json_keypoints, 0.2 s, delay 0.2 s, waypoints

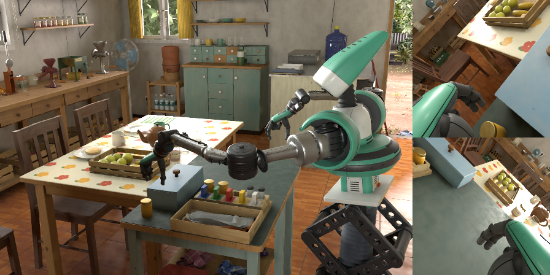R 422 -253 994, 1 0 -100, 92 38 1, 62, tips 15 9 124, 24 85 126, 6 85 125, -10 40 66, -21 39 60. L 665 363 951, -1 -1 -100, -99 11 1, 62, tips 15 -8 125, 24 -85 125, 6 -85 125, -10 -40 66, -21 -39 60. Base. Camera -361 1556 1594, 53 -80 -29, -84 -54 -2
{"right": {"points": [421.2, -252.5, 1114.4, 384.4, -268.4, 994.2, 459.8, -237.2, 994.7], "thumb": [14.7, 8.6, 124.5], "index": [23.6, 85.1, 125.9], "middle": [6.3, 85.2, 125.5], "ring": [-9.7, 40.3, 66.1], "little": [-21.1, 38.9, 59.7]}, "left": {"points": [666.8, 363.5, 1071.5, 624.8, 367.2, 951.9, 706.1, 358.0, 951.1], "thumb": [14.6, -8.4, 124.6], "index": [23.9, -85.4, 125.1], "middle": [6.2, -85.3, 125.1], "ring": [-10.1, -40.0, 66.0], "little": [-21.2, -38.9, 59.6]}, "base": [0.0, 0.0, 0.000]}

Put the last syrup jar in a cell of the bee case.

{"right": {"points": [421.3, -252.2, 1114.4, 384.4, -268.1, 994.1, 459.9, -236.9, 994.6], "thumb": [14.8, 9.1, 124.4], "index": [23.6, 85.3, 125.9], "middle": [6.2, 85.4, 125.5], "ring": [-9.8, 40.3, 65.7], "little": [-20.8, 38.9, 59.7]}, "left": {"points": [685.9, 390.8, 1050.7, 644.0, 393.2, 930.8, 727.2, 386.8, 930.6], "thumb": [14.6, -7.4, 124.6], "index": [23.9, -85.7, 125.0], "ring": [-10.2, -40.4, 65.8], "little": [-21.4, -39.6, 58.9]}}
